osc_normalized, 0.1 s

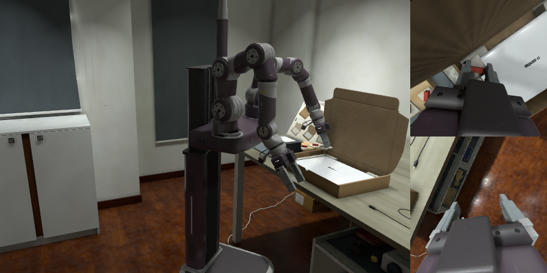R 369 -252 159, 56 -5 -83, -8 -100 1, 93. L 378 473 116, 41 4 -91, 10 -100 0, 34. Base. Camera 596 -1422 662, -44 85 -27, 89 46 1

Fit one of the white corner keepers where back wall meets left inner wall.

[0.000, 0.000, 0.000, 0.000, 0.000, 0.000, -0.98, -0.002, 0.018, -0.032, 0.000, 0.000, 0.000, 0.37, 0.000, 0.000, 0.000]
